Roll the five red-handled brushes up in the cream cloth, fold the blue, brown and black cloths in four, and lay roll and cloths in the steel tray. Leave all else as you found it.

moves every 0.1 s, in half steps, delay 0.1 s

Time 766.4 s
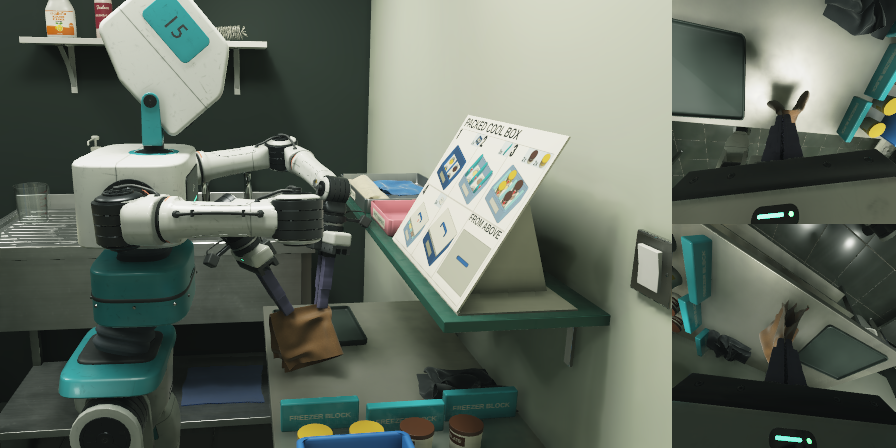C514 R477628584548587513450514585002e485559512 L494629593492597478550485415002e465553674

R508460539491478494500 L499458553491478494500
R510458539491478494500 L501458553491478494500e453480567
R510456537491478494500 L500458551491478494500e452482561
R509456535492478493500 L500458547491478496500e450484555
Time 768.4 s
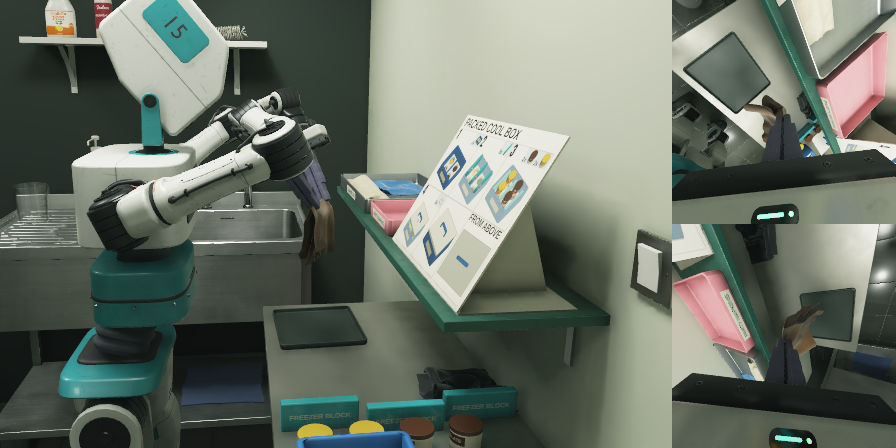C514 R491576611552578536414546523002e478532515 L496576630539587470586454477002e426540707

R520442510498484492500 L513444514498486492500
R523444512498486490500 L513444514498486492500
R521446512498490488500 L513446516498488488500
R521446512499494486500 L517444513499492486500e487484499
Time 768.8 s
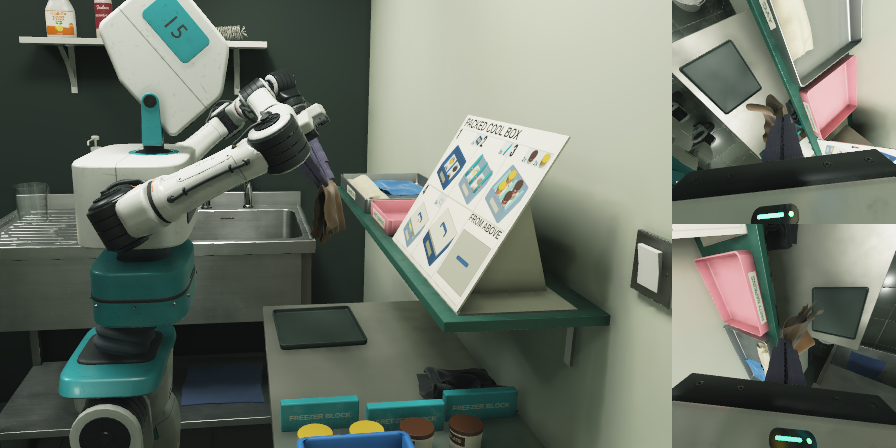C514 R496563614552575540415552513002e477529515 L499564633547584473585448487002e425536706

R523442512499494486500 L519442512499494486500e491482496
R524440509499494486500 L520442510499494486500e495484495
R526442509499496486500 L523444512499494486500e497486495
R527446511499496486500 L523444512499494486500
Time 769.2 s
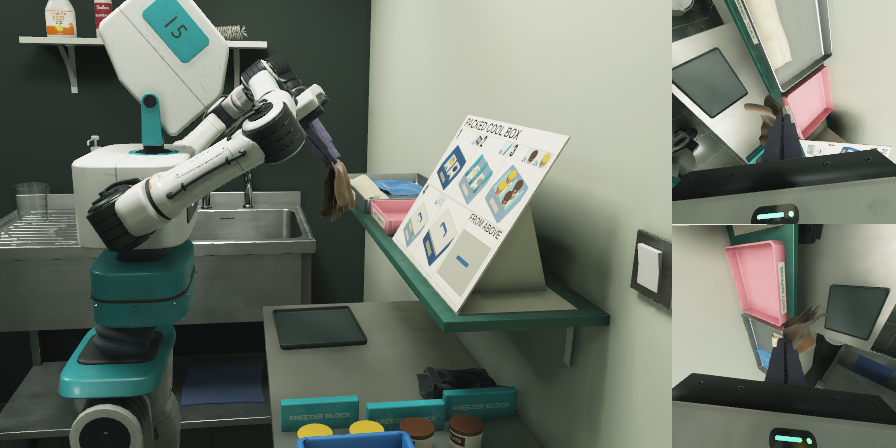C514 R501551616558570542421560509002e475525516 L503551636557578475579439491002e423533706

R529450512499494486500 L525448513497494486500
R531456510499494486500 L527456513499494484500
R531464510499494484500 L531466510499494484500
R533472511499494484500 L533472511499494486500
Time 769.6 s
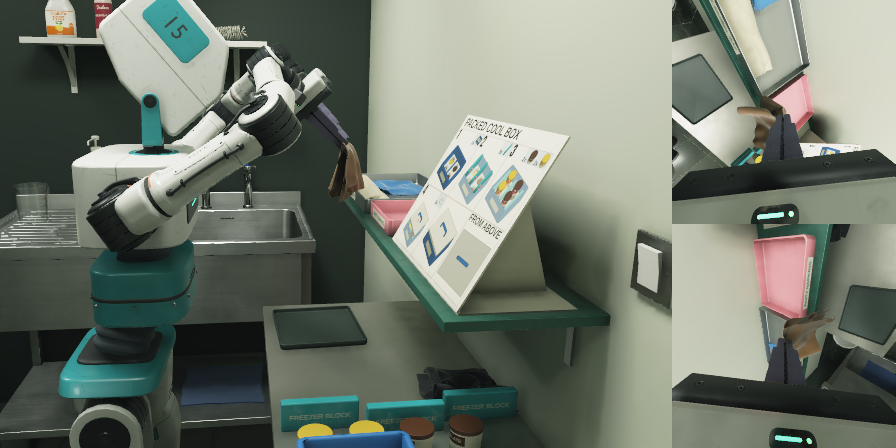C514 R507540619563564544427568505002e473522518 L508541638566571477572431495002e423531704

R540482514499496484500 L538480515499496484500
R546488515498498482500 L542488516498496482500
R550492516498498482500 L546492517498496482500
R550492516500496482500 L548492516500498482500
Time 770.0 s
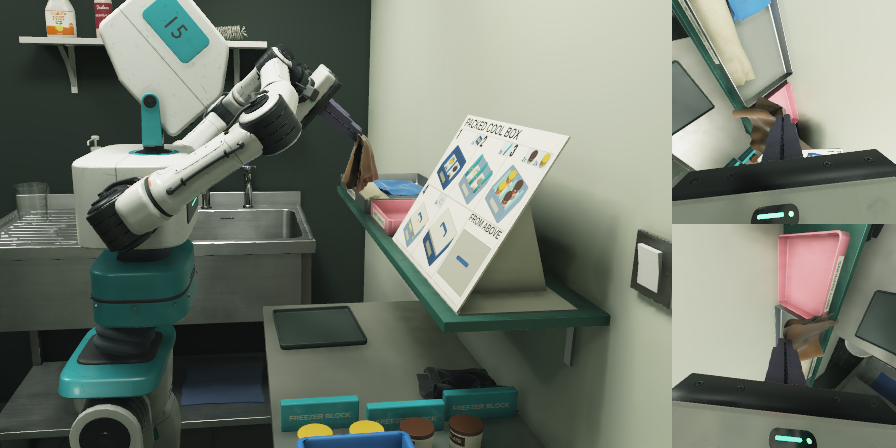C514 R517536622570555545437578502002e473523520 L518537642576562479563422498002e424532705

R544494513500496482500 L544494515500498480500
R533496511500498482500 L533496511498496482500e492510510
R518498507499498488500 L518498507499498488500
hold
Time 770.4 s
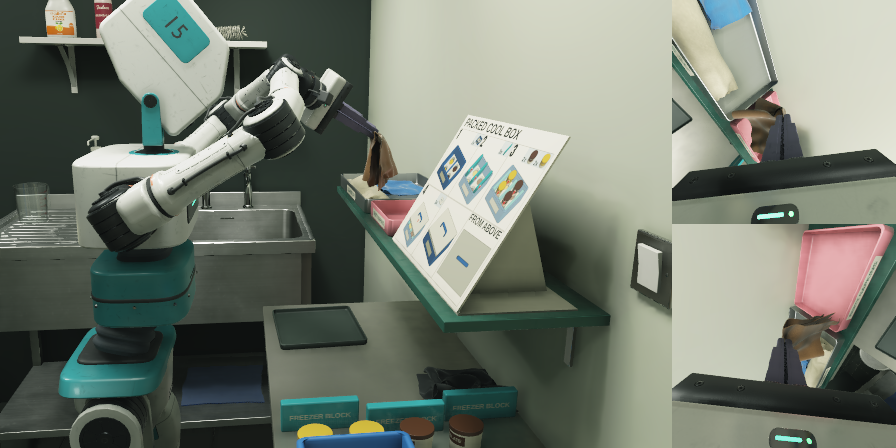C514 R525536625575547546446584501002e474524521 L525536644583553480554416499002e424534706

hold
hold
hold
hold
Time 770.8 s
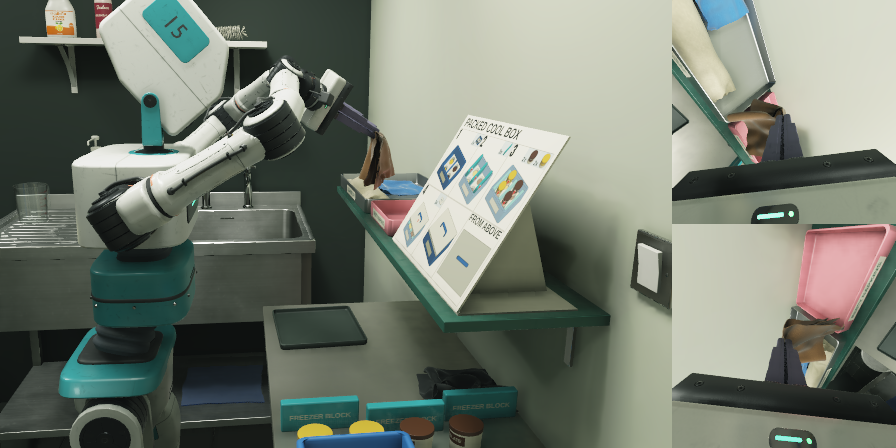C514 R525536625575547547447585500002e474524521 L526536644583552480553415499002e423535706

hold
hold
hold
hold
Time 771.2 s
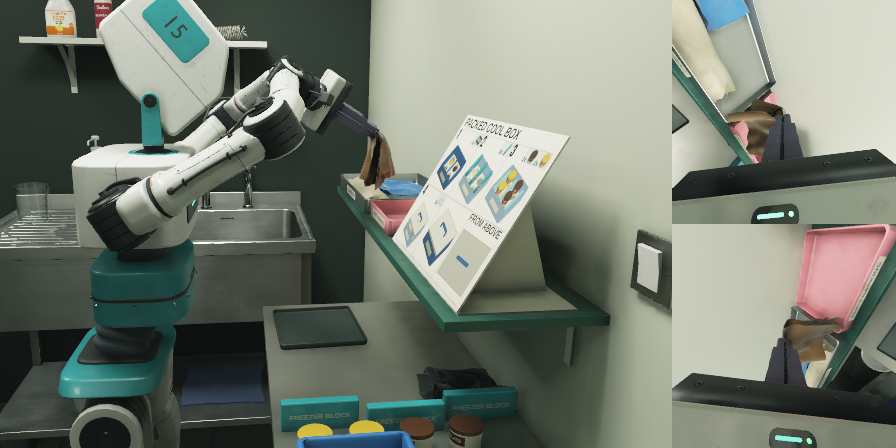C514 R525535625575547547447585500002e474524521 L526536644583552480553415499002e423535706

hold
hold
hold
hold
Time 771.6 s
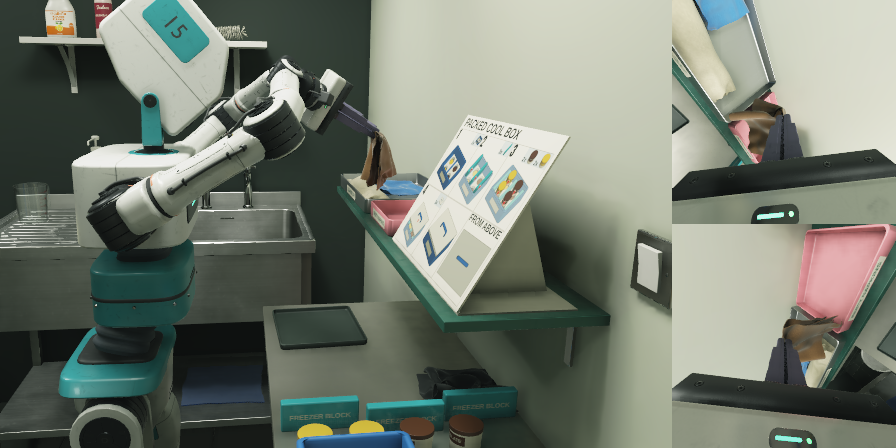C514 R525535625575547547447585500002e474524521 L526536644583552480553415499002e423535706

hold
hold
hold
hold
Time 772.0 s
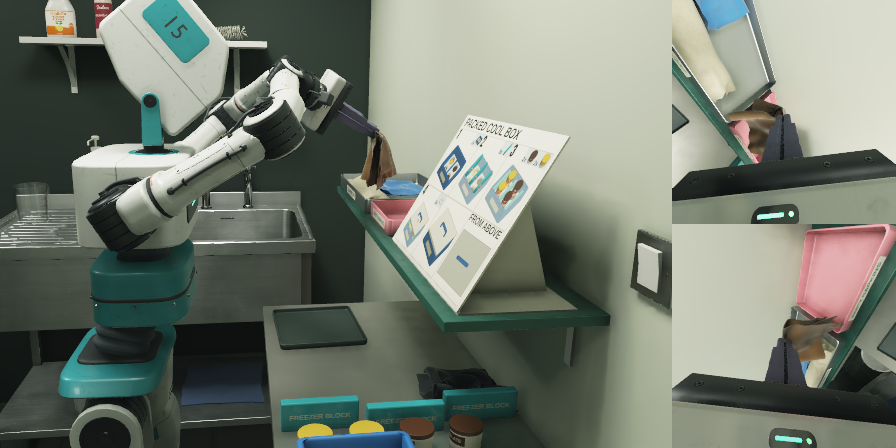C514 R525535625575547547447585500002e474524521 L526536644583552480553415499002e423535706

hold
hold
hold
hold
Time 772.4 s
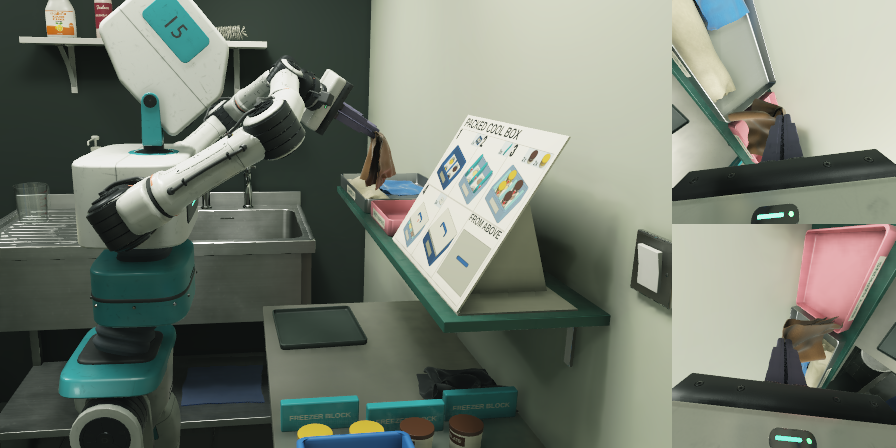C514 R525535625575547547447585500002e474524521 L526536644583552480553415499002e423535706

hold
hold
hold
hold
hold
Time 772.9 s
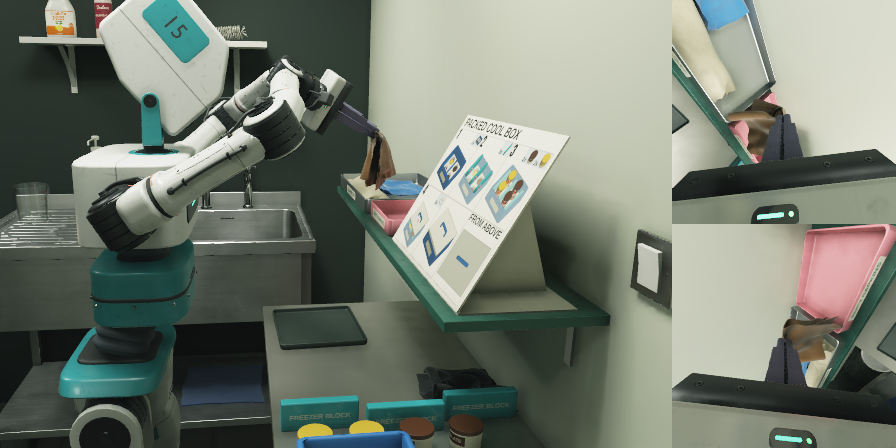C514 R525535625575547547447585500002e474524521 L526536644583552480553415499002e423535706

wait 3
B501500502
B509500512
B521501529
R505498503 L503498505 B532501546
R508500507 B539502555
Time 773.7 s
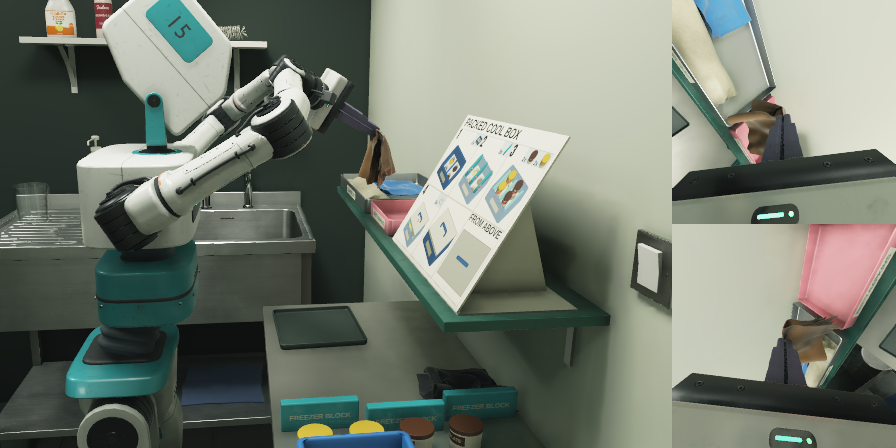C514 R526535630573546550447585498002e481524524 L526535650584551483552415501002e422535708

B539502555
L498498500500498500500 B532501545
L498498498 B520500529
hold
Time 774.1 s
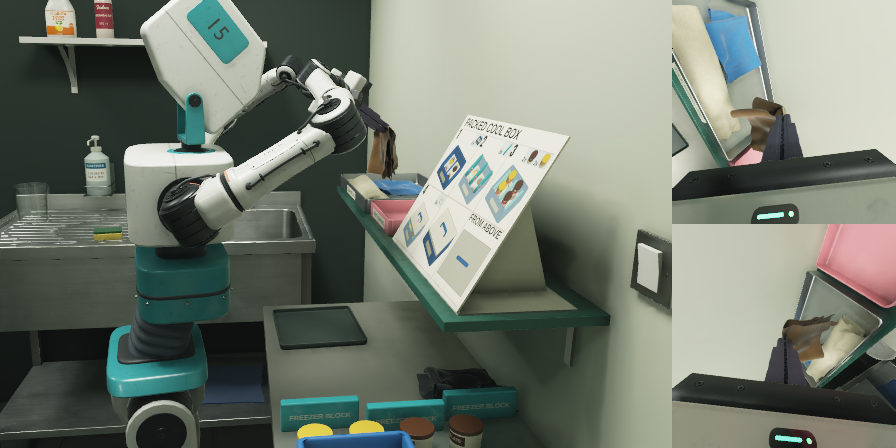C514 R533535655564547561448585490002e504524543 L530536674585552496552415510002e417535714

R496502493 L497502495
R497502495
hold
hold
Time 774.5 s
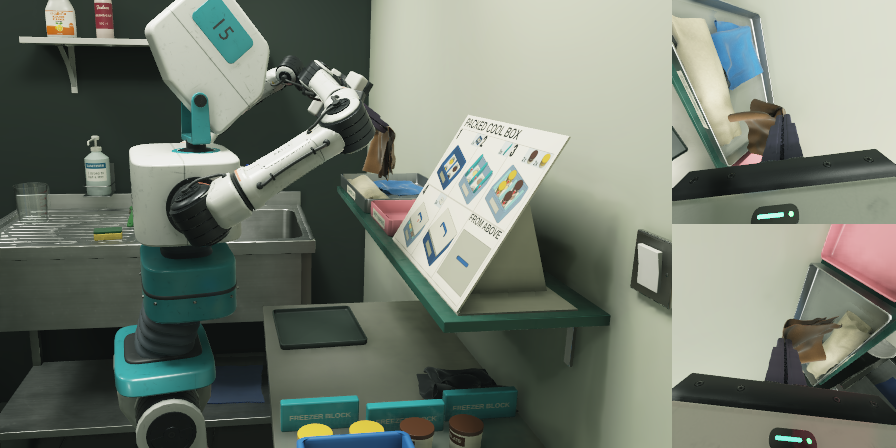C514 R533535657563546562448585489002e506524544 L529535676586552499552415510002e416534715

hold
hold
hold
R500500500
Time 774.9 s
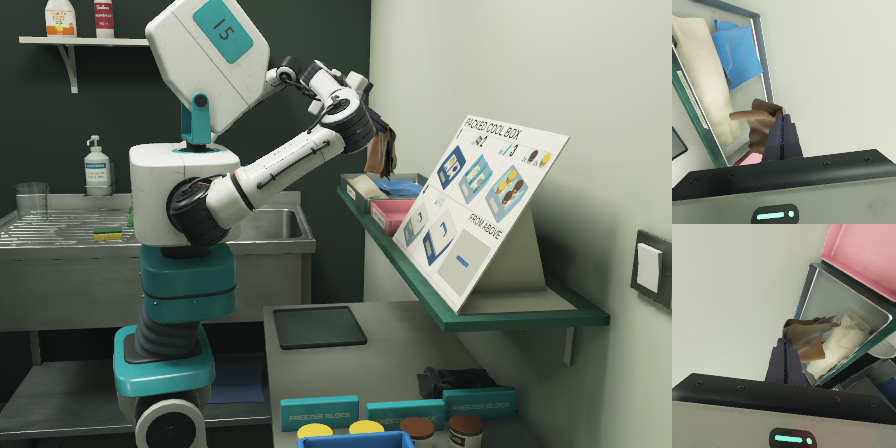C514 R533535657563547562448585489002e506524544 L529536676585552499552415511002e416535715

hold
hold
hold
L500500500
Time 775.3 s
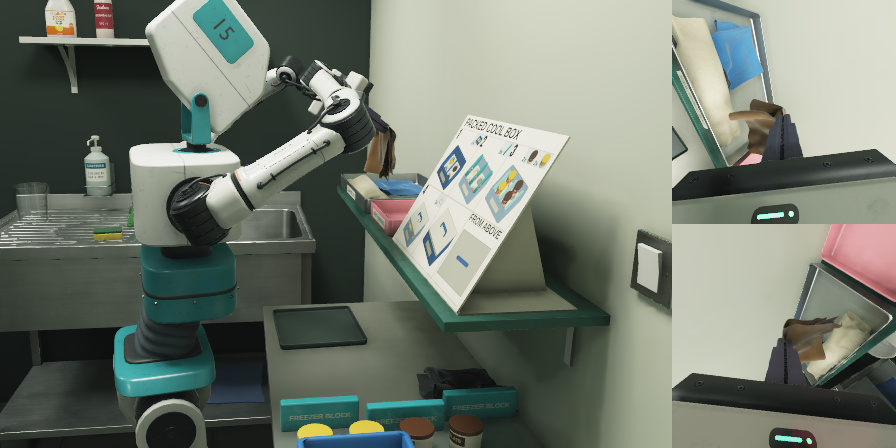C514 R533536657563547562448585489002e506524544 L530536676585552499552415511002e416535715

hold
hold
hold
hold
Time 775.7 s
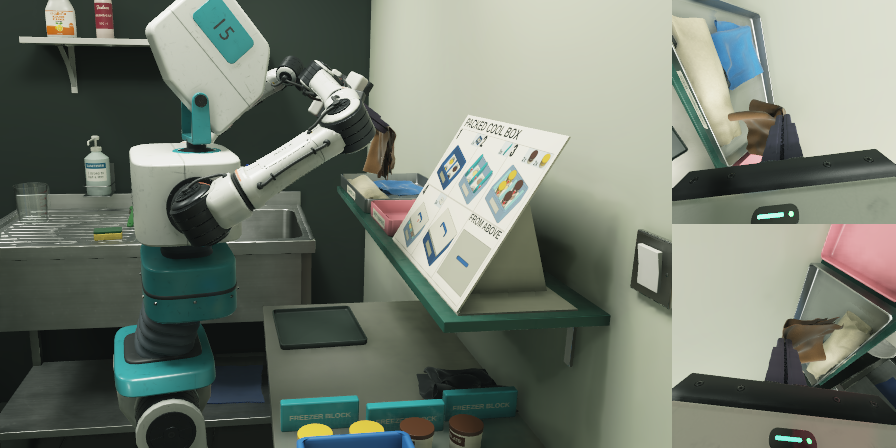C514 R533536657563547562448585489002e506524544 L530536676585552499552415511002e416535715

hold
hold
hold
hold
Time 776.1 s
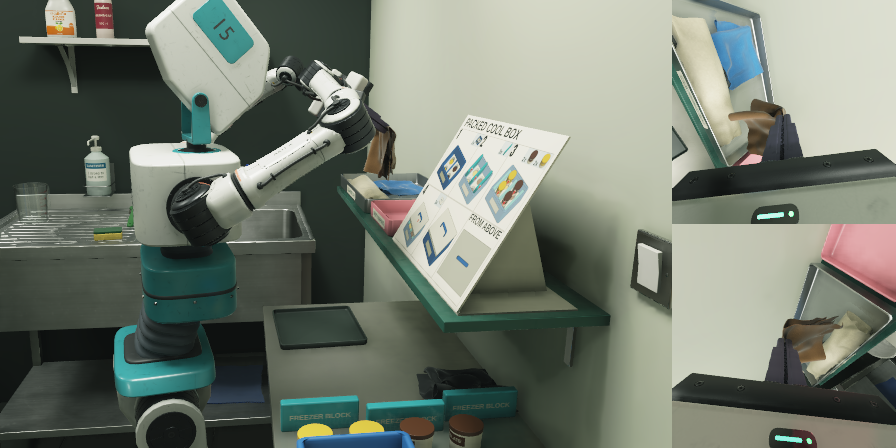C514 R533536657563547562448585489002e506524544 L530536676585552499552415511002e416535715

hold
R509508504500494500500 L505508503500494500500
R516520509500488500500 L508520507500488500500
R525532511500486502500 L512532510498484502500
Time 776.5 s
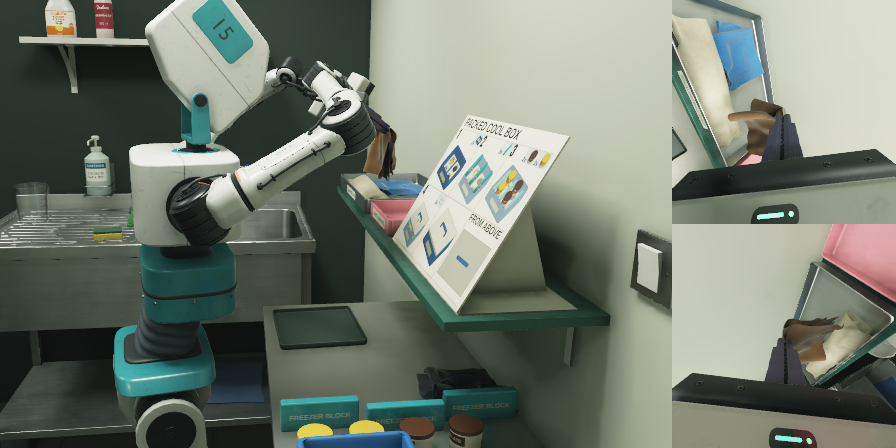C514 R534537658561547564448585487002e507525544 L530537677585552501551415512002e417534715

R525540513498484502500 L515538511498484502500
R523540512498484502500 L513540512500486502500
R520538510500486502500 L512538510500486500500
R516534507 L511534506498492502500
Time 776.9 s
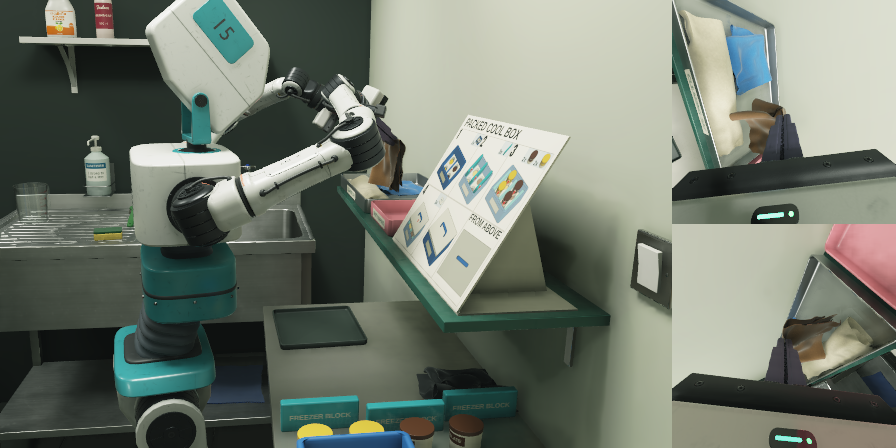C514 R539545660553548570449584481002e511532541 L533545679584553510551416518002e419535714

R511530504498498502500 L509530504
R507528505 L507528505498500502500
R507526505498500502500 L507526505498498502500
R509524502498500502500 L509524504
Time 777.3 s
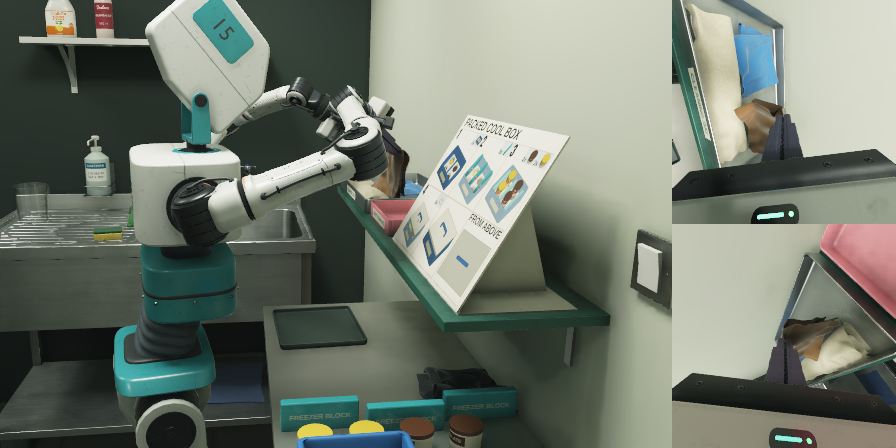C514 R542551662551549571448583480002e513537541 L535552680583555512552417520002e421536715

R513522501499500504500 L513522503499500504500
R515518501497504507500 L515518503497504507500
R516516501498508509500 L521516504498508509500
R521514502496510509500 L526514505498510509500e515494493
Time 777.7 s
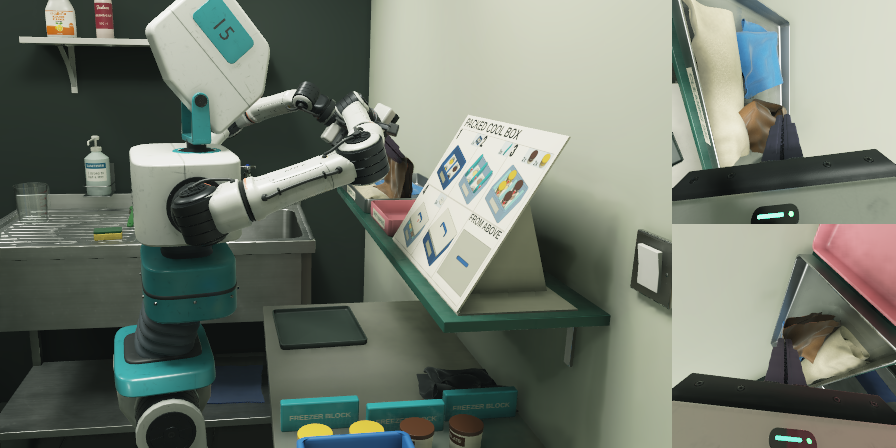C514 R544556662550552569444580479002e514539542 L538556681581558510556420521002e423537715

R525514503496510509500 L529512504496510509500
R525512503496510509500 L532512506496508509500
R525514503498508511500 L532516506496508511500
R525518503498508511500 L531516504498510511500
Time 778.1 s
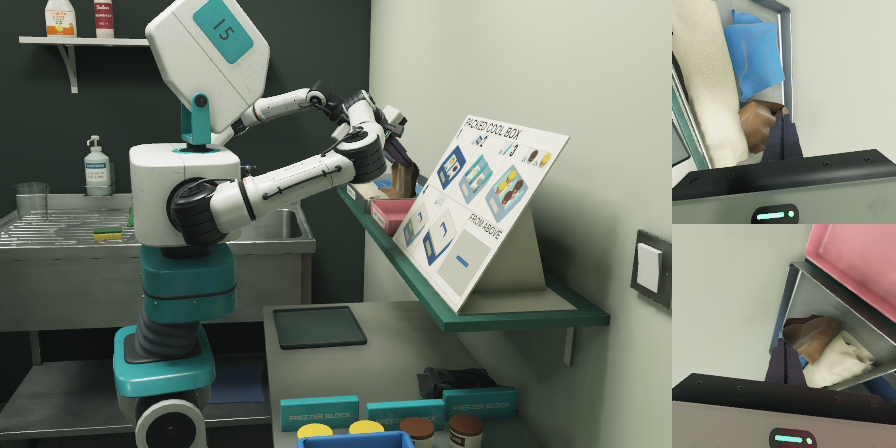C514 R550559663550558564436575482002e513539547 L545560682576565502564425518002e429537712

R525520501497510513500 L531520504499510513500
R525522501497510513500 L532522506497508513500
R525522503497510513500 L530524506497508513500
R525524503497510513500 L529524504499508513500
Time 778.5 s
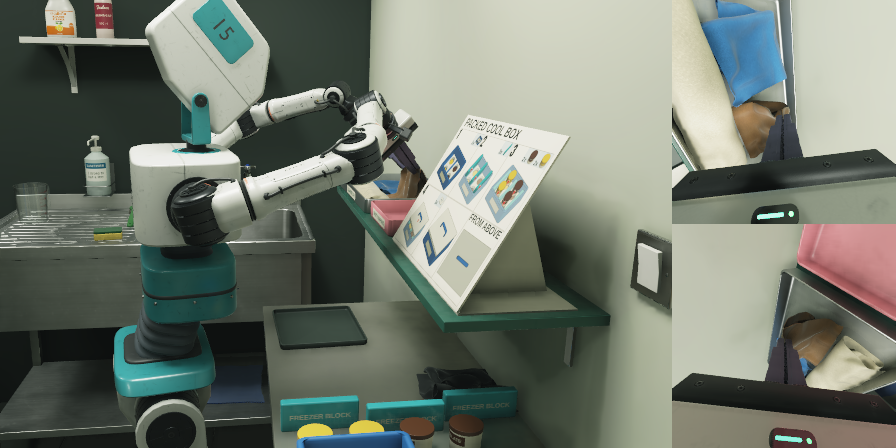C514 R555564663549564559429569485002e512541551 L552564683570571495571432515002e435537710

R523524503497508513500 L527524504499508513500
R521524502498506511500 L525524503498506511500
R519524502500504510500 L523524503498504509500
R519524502500504508500 L521524504500502508500
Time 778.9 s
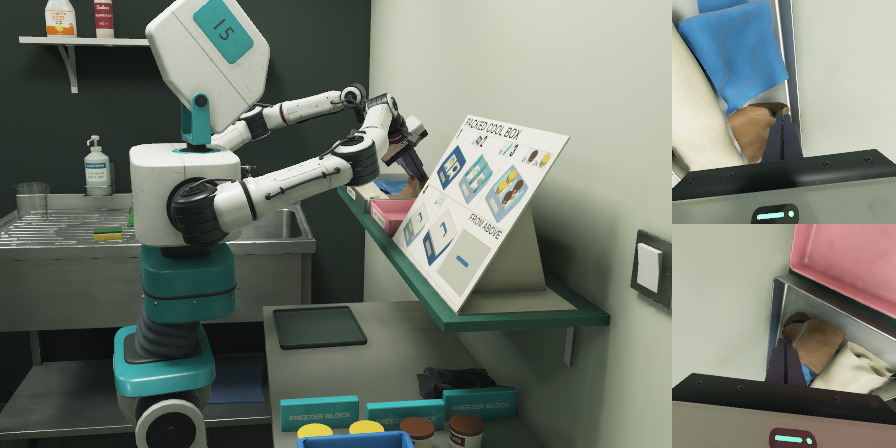C514 R560569664546570555422561487002e511542556 L557569684563577490578438512002e444538706

R519522502498504509500 L521524504500502510500
R516522501498504509500 L517522503500502510500
R515520501500502508500 L515520501500502508500
R510518500499502506500 L511518502499502504500
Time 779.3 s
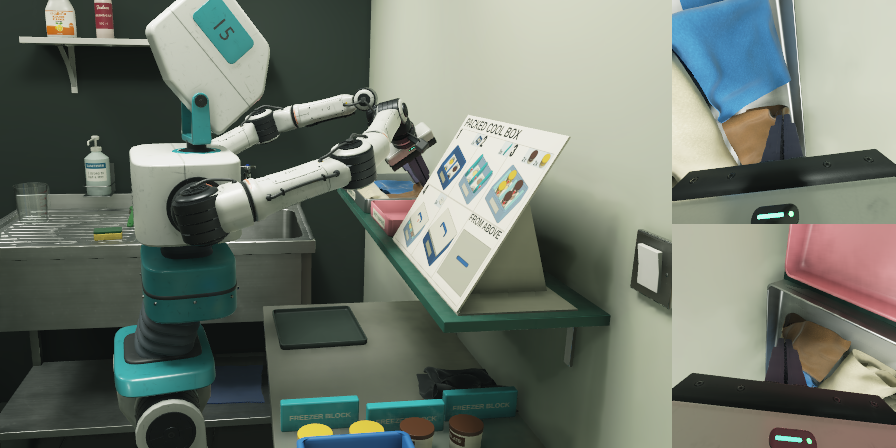C514 R564574665542573554418556489002e510545560 L562574684557582489582444511002e451539701

R508514500 L509516502
R506514501500500502500 L507514503500500502500
R506514501500500502500 L507514503501500504500
R508514498 L506514501
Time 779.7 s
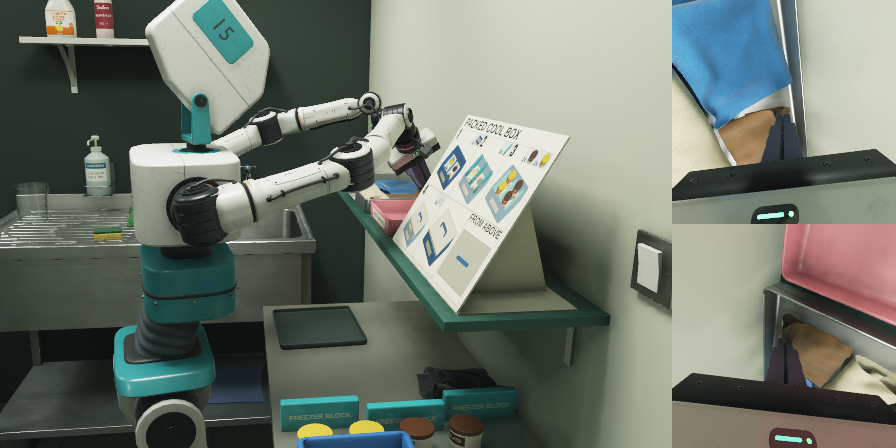C514 R565577665540574553416554489002e510547562 L563578685555583488584446511002e454541699

R506512501498500502500 L504512501500498502500
R504508501499500504500 L502508502500500502500
R502506500 L502506502498500502500
L502504500
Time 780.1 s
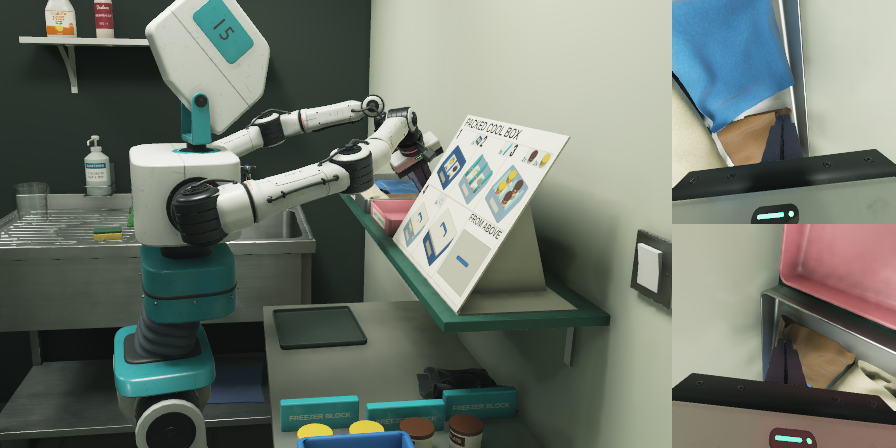C514 R567580665539575553415552489002e509548563 L564580685553584488585448511002e456542698

hold
hold
hold
R502496502496502499500 L502496502498502498500
R507492503493506495500 L507492503495504497500
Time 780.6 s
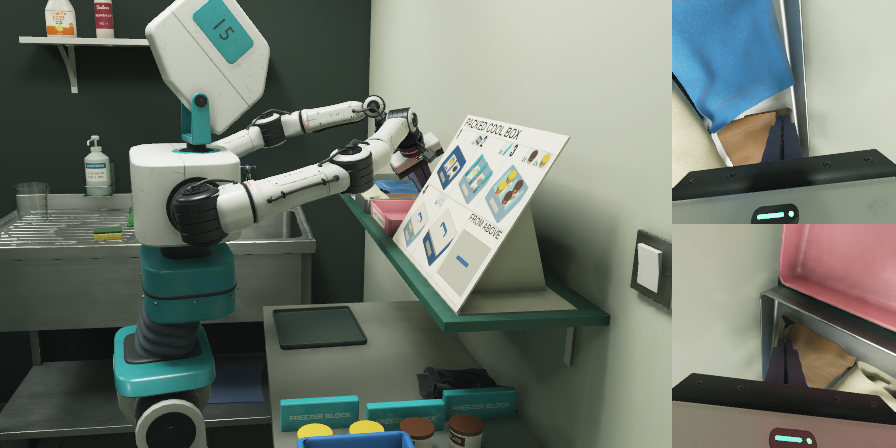C514 R567580665539575553415552489002e509548563 L564580685553584487585448511002e456542697

R507488505492506493500 L507488505493506495500
R509488502492506493500 L509488504492506493500
R511490502492506493500 L511490504491504494500
R511492502493506495500 L511492504493504495500
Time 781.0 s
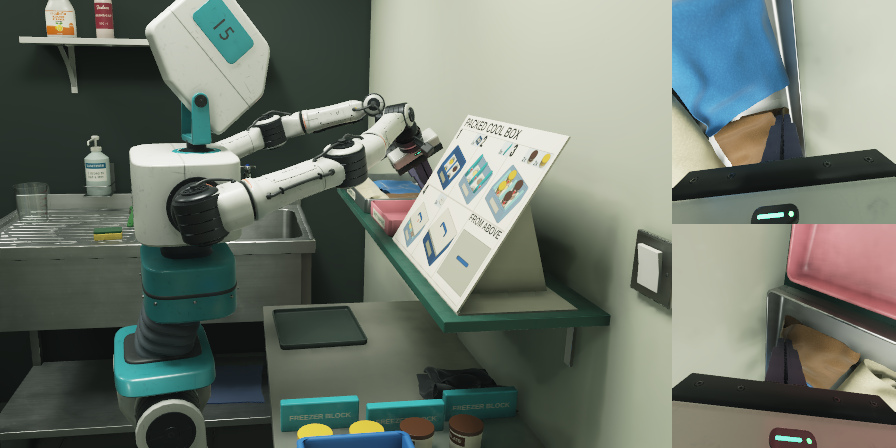C514 R569577666544576547417555489002e504545570 L566578685556581480583445511002e457544698

R513496501495504497500 L511498504495504497500
R514500499 L513502501
R512504499 L513504501
R510506500 L511504502
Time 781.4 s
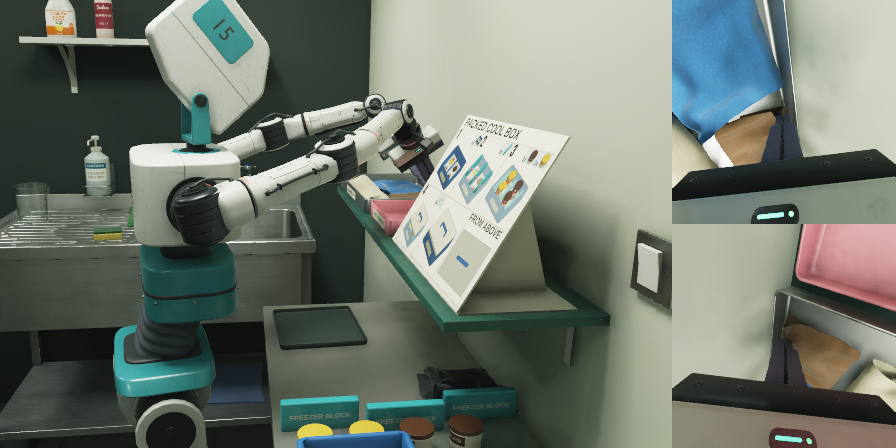C514 R571577666547577544418556490002e501544574 L569577686557579476582444511002e458545696

R506506501 L505504503
R502506500 L500506502
R500508498 L500508500
R500510498 L500510500
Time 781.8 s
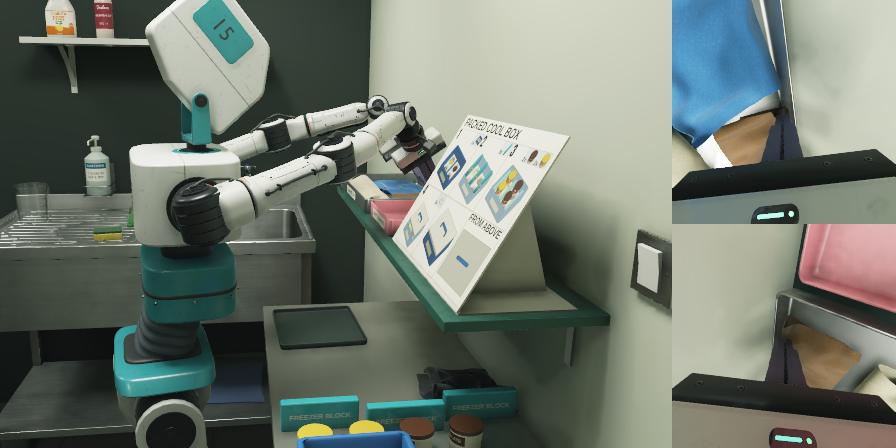C514 R572578666547577544418556490002e501545576 L570579686557579477582444511002e459545695

R502512498 L500512500
R500510500 L500512502
R500508500 L500508502
R500506500 L498506502
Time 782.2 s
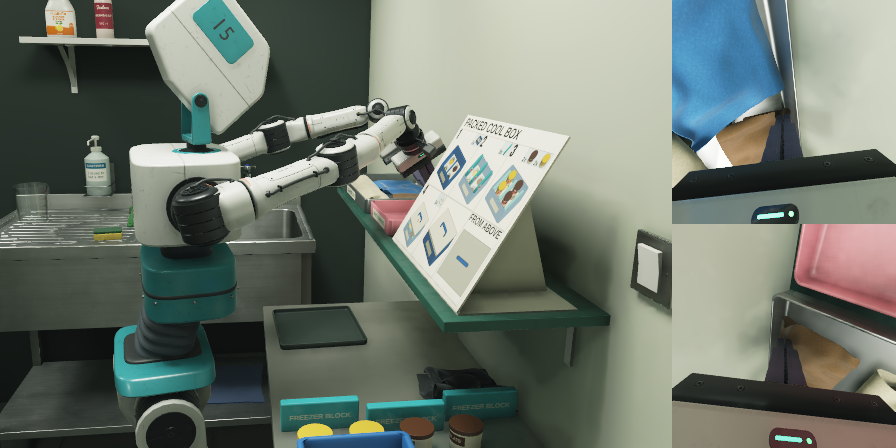C514 R572580666547577544418556490002e502546574 L570581686557579477582444511002e459546696

hold
L500504500
hold
hold
hold
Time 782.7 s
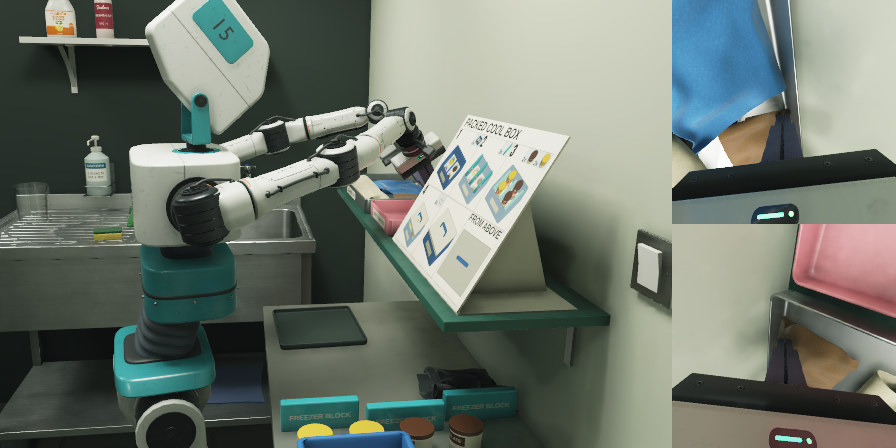C514 R572581666547577544418556490002e502547574 L570581686557579477582444511002e459546696

R496488499500500498500 L496488501502498498500
R491474498501498496500 L494474499503498495500
R489460496503498495500 L489460498505498495500
R487456497505498495500 L487454497505498495500
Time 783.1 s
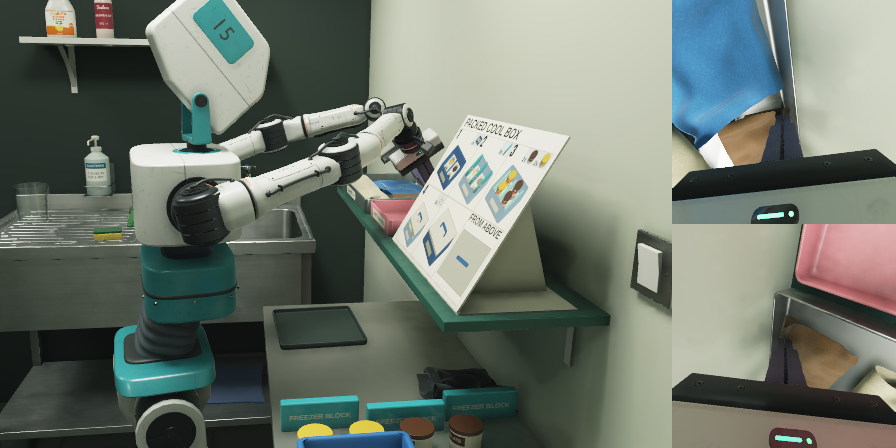C514 R571577666548575545419558489002e503545572 L569578686559578479581442510002e457545698

R485454497505498493500 L485452497503498495500
R483454497503496493500 L484454499503498493500
R481456496502496491500 L479454498504496491500e465476520
R476456495504496489500 L477454497503496487500
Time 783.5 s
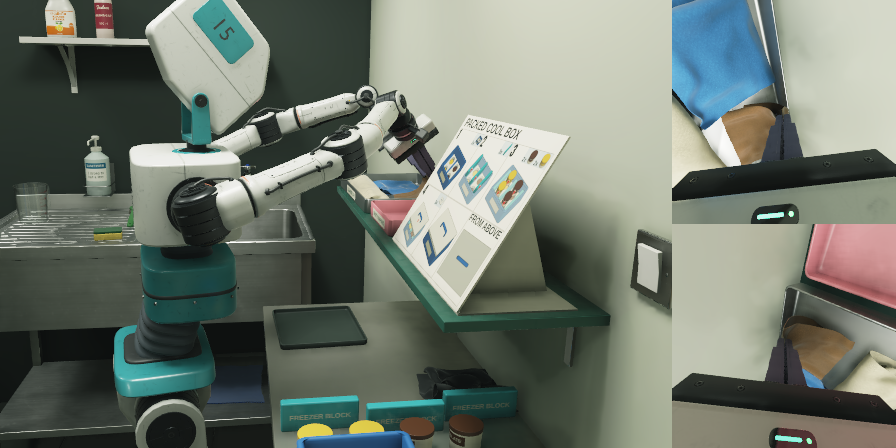C514 R567566665551571549423563490002e506540565 L565567685564575483577437510002e451540701

R472456494503496487500 L473454496503496487500
R470460494503494487500 L468458494503494487500
R469466496503494487500 L465466497505494487500
R466474495504494489500 L462472496503496487500
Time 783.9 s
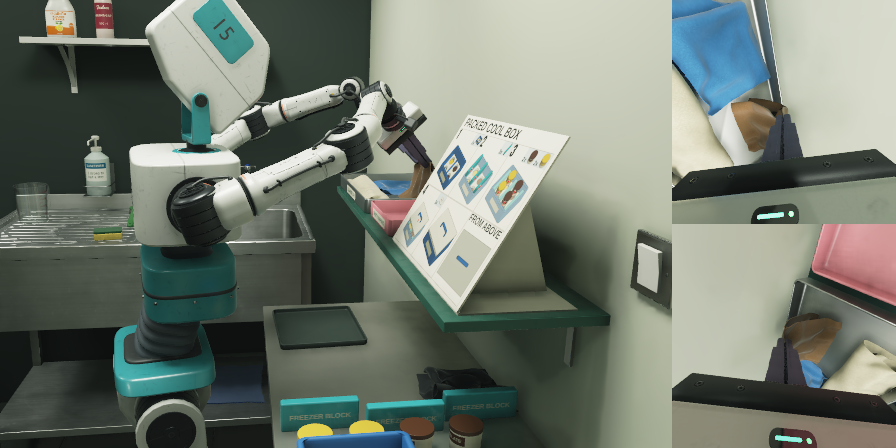C514 R561557664556563553430571489002e508536558 L558558684572569488570429511002e441537707

R460482494504494489500 L458482494504494489500
R458488494504492491500 L454488493504492491500
R454492493504492491500 L448492495505492493500
R452494494503492493500 L448494495503492493500
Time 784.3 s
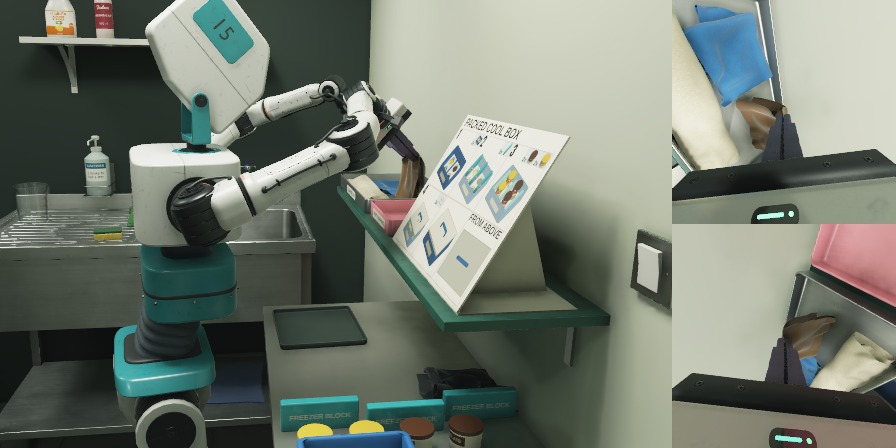C514 R551554663558557558437577488002e510534551 L548555682577563494563423512002e430537712

R456496495502492491500 L452496496502492491500
R462496496502492491500 L458498496503492493500
R471500496501494496500 L466500495503494495500
R475502497502496498500 L473502496
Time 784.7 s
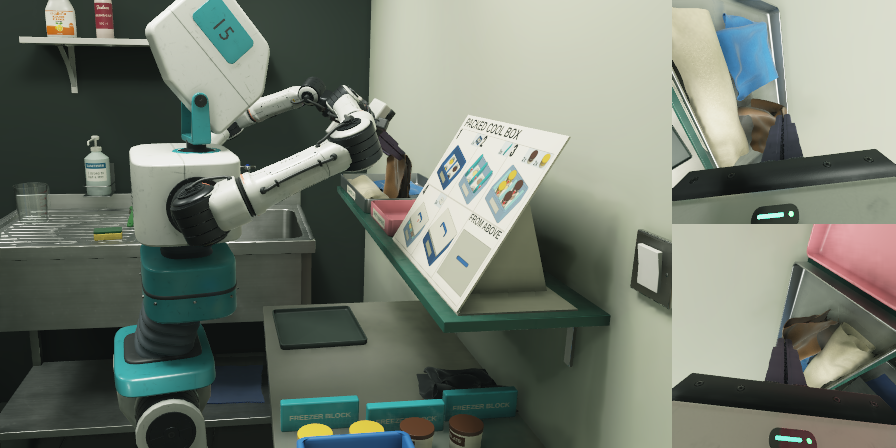C514 R544553662558553562442580486002e510534547 L540554681581559499559420514002e423538715

R479504498 L477504499e479500506
R481504498 L482502500500498498500
R485504497500498498500 L485504499
R489502498 L489502498
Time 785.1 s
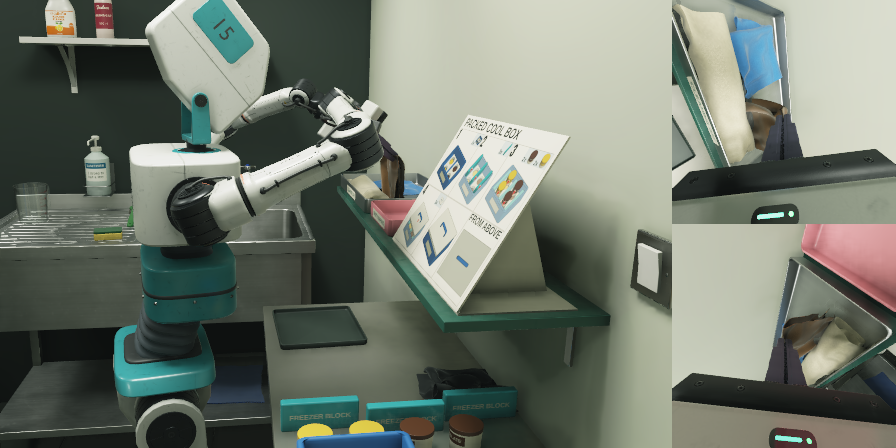C514 R539554661557552563442581486002e511533545 L535554681582558501557419514002e419539716

L494502499
L498500500
hold
hold
hold
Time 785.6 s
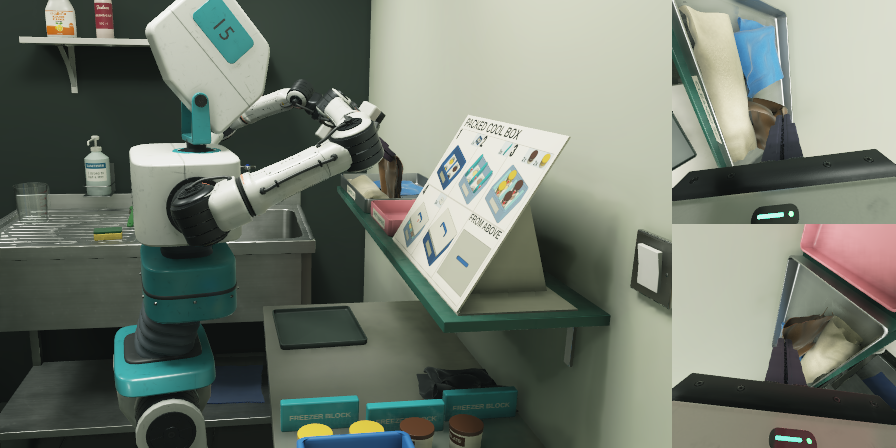C514 R538554661557552564443581485002e511533545 L534555681581558501557419515002e418539717

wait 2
R500508500 L502508500
R502516500498500502500 L502516500
R504522499 L502522502500500502500
R504522501500500502500 L504522501
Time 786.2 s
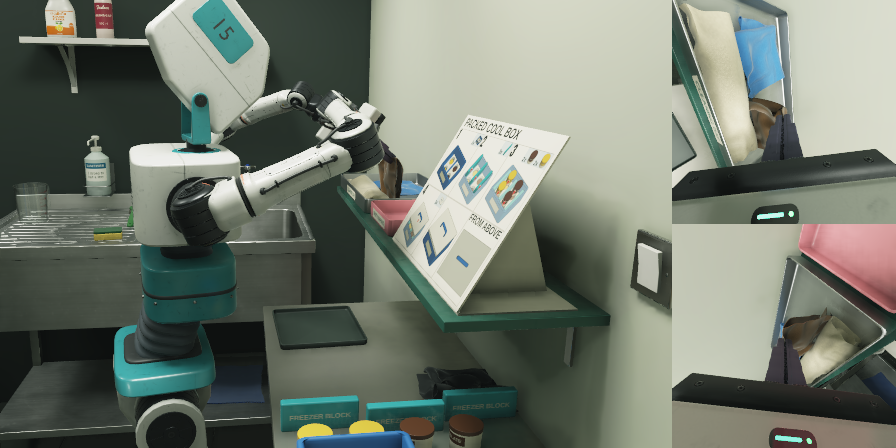C514 R538556661557552564443580485002e511534545 L534556680582558501557419515002e418540717

R506522501500502502500 L506522501499500504500
R508520500499502504500 L508520500
R508516500497502505500 L511516502499502504500
R510514500497502505500 L513514503499504504500
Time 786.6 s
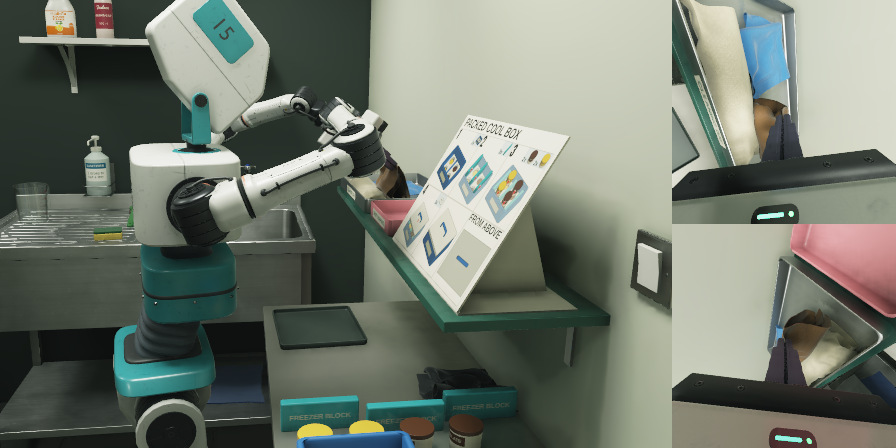C514 R540561661556554563440579485002e512536546 L536561681580560500560421515002e420541717

R515510501499504504500 L517510503497504505500
R517506503497506507500 L519506502497504507500
R521504502495506507500 L521502504497504507500
R523502501497504507500 L523502503497506507500
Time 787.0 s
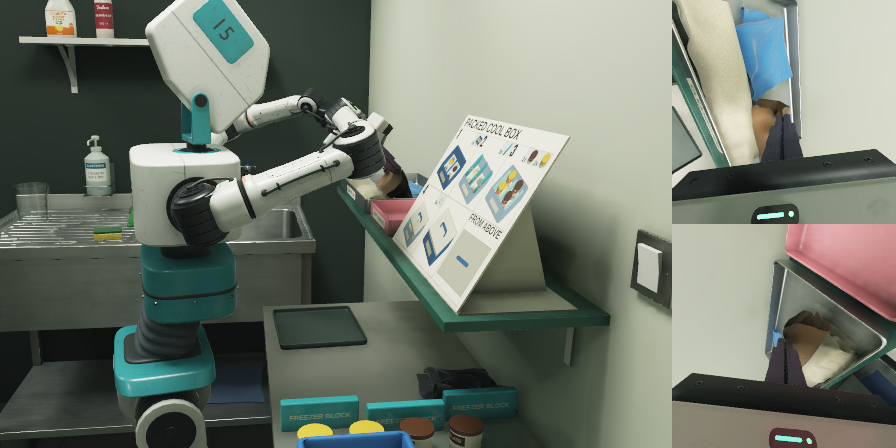C514 R543563662555558560436576486002e511537548 L539563681577564497564424514002e424541716

R525504503497504507500 L525504503495506507500
R525506503497506507500 L527504504495504507500
R525506503495506507500 L529508504497504507500
R527508502496506509500 L529510504498506509500
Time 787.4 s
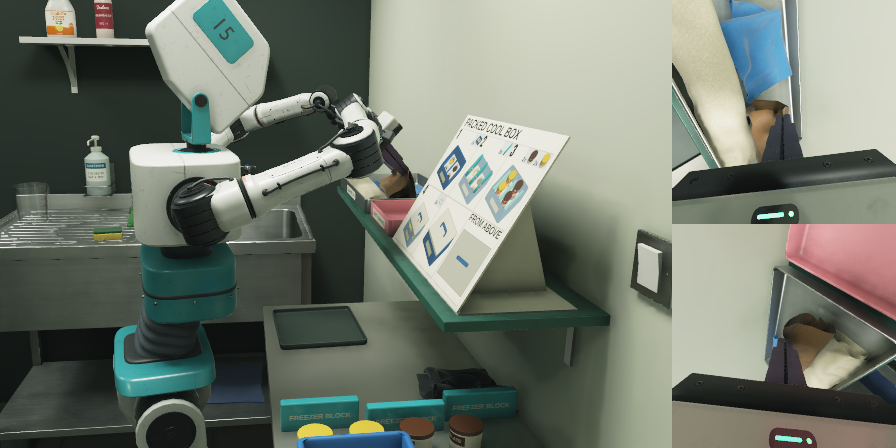C514 R548564662554562557432572486002e511537550 L544564682573568492568428514002e428540714

R529512502496508511500 L531512504496506509500e535492482
R529516504496508509500 L534514505496506509500
R529514504496508509500 L532516506496506509500
R529516502496506509500 L529518504496506509500
